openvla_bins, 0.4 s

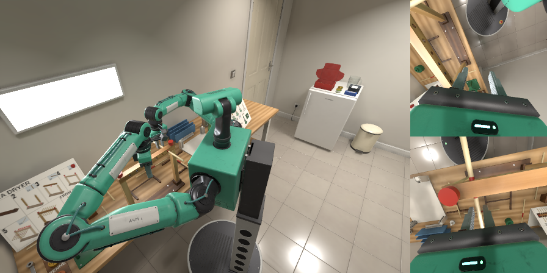R -261 51 1092, 2 80 59, -66 46 -60, 21. L -243 147 817, 3 81 58, 32 54 -78, 50. Base. Camera 1865, -2 -81 -59

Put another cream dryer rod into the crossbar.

128 122 124 128 128 128 52 128 128 128 128 128 128 116 128 128 128
